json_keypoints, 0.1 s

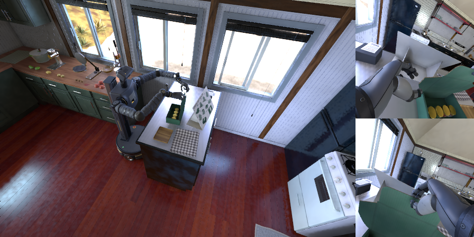R 685 -2 290, 50 37 -79, 85 0 53, 0, tips 16 42 121, 23 58 125, 6 56 123, -10 42 60, -22 41 55. L 663 229 208, 15 -87 -48, -98 -18 1, 36, tips 15 -21 124, 24 -72 125, 6 -72 125, -10 -40 66, -22 -39 60. Base. Camera 885 -1241 1327, -13 67 -73, 97 23 4
{"right": {"points": [625.5, -45.9, 384.5, 676.6, -1.8, 284.9, 693.5, -1.8, 295.5], "thumb": [16.3, 42.2, 121.2], "index": [23.3, 57.6, 124.5], "middle": [5.8, 56.0, 122.8], "ring": [-9.8, 41.6, 60.3], "little": [-21.7, 40.5, 54.6]}, "left": {"points": [644.5, 332.5, 264.7, 635.3, 223.6, 207.9, 690.7, 233.6, 207.6], "thumb": [15.0, -21.0, 124.4], "index": [23.5, -72.2, 125.2], "middle": [6.0, -72.2, 124.9], "ring": [-10.2, -40.0, 66.1], "little": [-21.6, -39.0, 60.1]}, "base": [0.0, 0.0, 0.000]}

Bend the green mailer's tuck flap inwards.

{"right": {"points": [625.7, -45.8, 382.2, 676.8, -1.7, 282.6, 693.8, -1.7, 293.2], "thumb": [17.3, 54.2, 116.1], "index": [21.5, 46.4, 120.6], "middle": [5.6, 50.7, 120.8], "ring": [-9.8, 41.5, 59.8], "little": [-20.7, 40.5, 53.6]}, "left": {"points": [644.6, 332.6, 264.6, 635.4, 223.6, 207.7, 690.7, 233.6, 207.4], "thumb": [15.2, -21.0, 125.0], "index": [23.5, -72.5, 124.9], "middle": [6.0, -72.3, 124.8], "ring": [-10.4, -40.0, 65.9], "little": [-21.2, -38.3, 59.6]}}
